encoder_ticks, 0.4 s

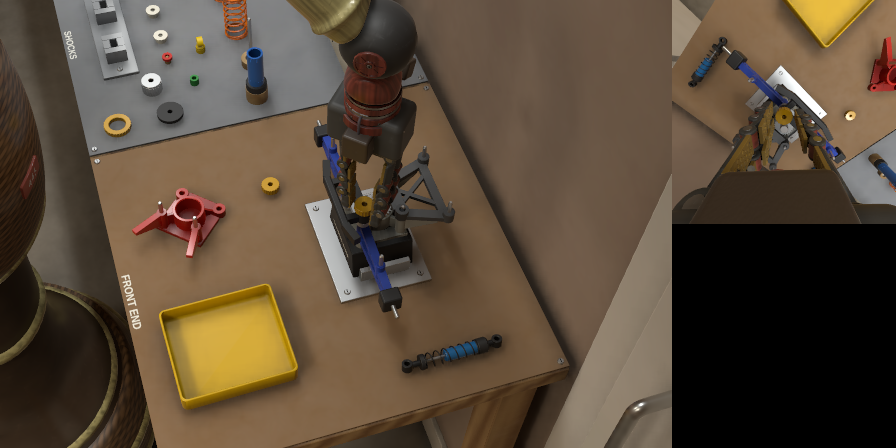R joints 4 28 29 76 0 46 102, 678 -45 150, 0 0 -100, -96 28 0, 31. Torso joints 340. Camera 738 -822 1191, -7 57 -82, 99 15 2
2095,2369,2383,2916,2051,2568,3208,31,340

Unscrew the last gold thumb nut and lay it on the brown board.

2095,2368,2383,2917,2051,2568,3783,15,340
